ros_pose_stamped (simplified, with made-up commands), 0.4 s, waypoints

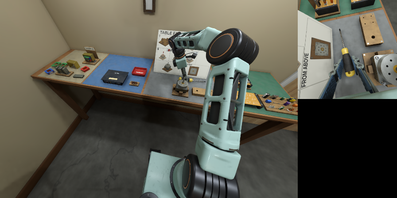R 639 19 32, 6 -43 -90, -99 -11 -1, 33. Base. Camera -6 152 522, 61 14 -78, 22 -98 0
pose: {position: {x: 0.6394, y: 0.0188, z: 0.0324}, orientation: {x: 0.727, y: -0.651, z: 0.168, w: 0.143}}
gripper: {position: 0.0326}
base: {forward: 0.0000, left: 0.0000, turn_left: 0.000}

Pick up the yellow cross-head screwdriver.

pose: {position: {x: 0.6384, y: 0.0185, z: 0.0554}, orientation: {x: 0.728, y: -0.650, z: 0.161, w: 0.144}}
gripper: {position: 0.0000}
base: {forward: 0.0001, left: 0.0002, turn_left: 0.001}
